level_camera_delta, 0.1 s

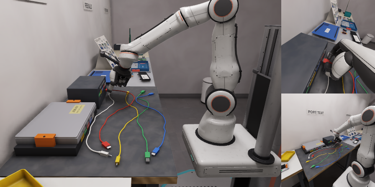R -172 376 1049, -40 92 0, 1 0 100, 4, tips 25 48 155, 25 83 157, 9 64 89, -14 61 79, -31 59 72. Base. Camera 417, 0 35 94, 100 0 0

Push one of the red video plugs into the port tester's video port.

R499500500500500500496t501511496i502489495m500500500r500500499l501500501 B500500500
